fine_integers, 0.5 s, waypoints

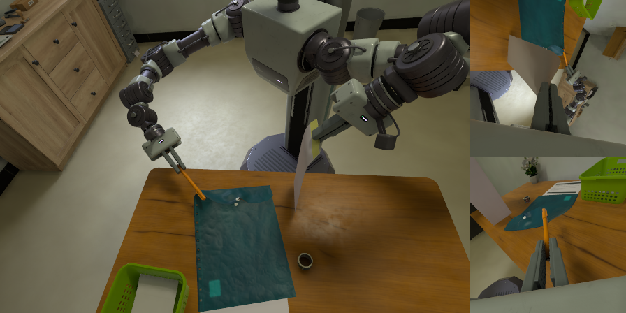R 563 84 830, 0 92 -38, 100 0 0, 9. L 328 355 1025, 48 -46 -74, 54 -51 67, 2. Camera 640 561 1450, -30 -53 -79, -78 61 -12
56257,8392,83017,-14897,-14943,-9956,870,32755,35452,102464,22458,9585,3641,161

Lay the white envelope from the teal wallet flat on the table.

59831,4452,81089,-15351,-15365,-9601,34,34951,32359,102545,22467,9566,3645,0
